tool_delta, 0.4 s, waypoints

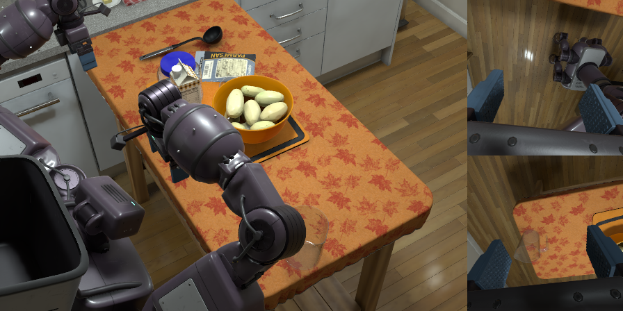R -170 1005 901, 0 100 0, -50 0 86, 94. L -436 1046 1319, 10 99 -9, 50 -13 -86, 94. Camera 2329, -2 74 67, 100 3 0

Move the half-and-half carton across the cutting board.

R500500500 L633478578492497505500
